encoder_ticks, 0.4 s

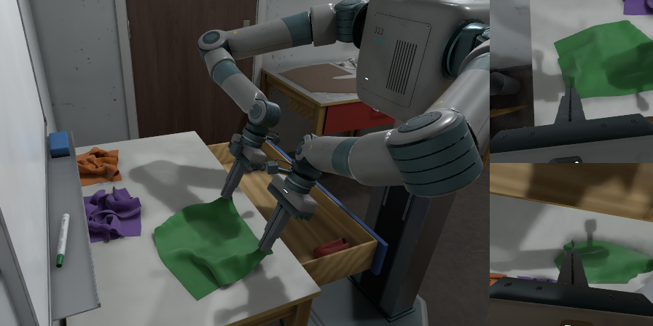R joints 74 32 -109 124 -142 80 -77, 530 -119 845, 41 0 -91, 0 100 0, 2. L joints 84 28 -122 124 39 -72 112, 531 118 844, 41 0 -91, -1 -100 0, 2. Torso joints 778. Base. Camera 911 714 1469, -40 -77 -49, -90 44 5
2895,2415,804,3456,435,2957,1169,2,3005,2368,661,3454,2496,1224,3317,2,778,0,0,2048

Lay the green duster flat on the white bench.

2836,2405,760,3494,299,3006,1242,1,2937,2355,630,3492,2361,1150,3398,0,778,0,0,2048
